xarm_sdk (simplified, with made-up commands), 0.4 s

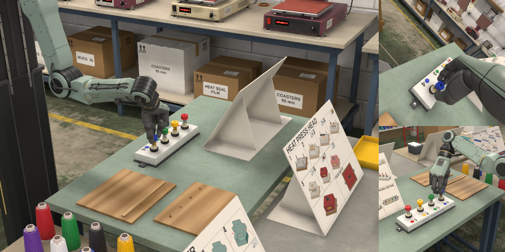R 468 126 98, 0 0 -100, -34 94 0, 29, tips 19 32 148, 31 80 150, 8 81 150, -14 48 79. Base. Camera 1587 -1248 988, -52 74 -43, 82 57 -2
arm.set_servo_cartesian([467.8, 125.7, 98.3, 180.0, 0.1, -160.1])
arm.set_gripper_position(217)
arm.move_thumb(19.1, 31.9, 148.4)
arm.move_index(30.6, 80.4, 150.0)
arm.move_middle(8.3, 80.5, 149.7)
arm.move_ring(-13.7, 48.0, 79.2)
base.move(0.0, 0.0, 0.0)

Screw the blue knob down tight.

arm.set_servo_cartesian([466.4, 125.3, 97.7, 179.9, 0.1, -161.4])
arm.set_gripper_position(141)
arm.move_thumb(19.1, 37.1, 148.4)
arm.move_index(30.7, 76.8, 150.2)
arm.move_middle(8.3, 77.0, 149.9)
arm.move_ring(-13.8, 48.0, 79.4)
base.move(0.1, -0.1, 0.0)
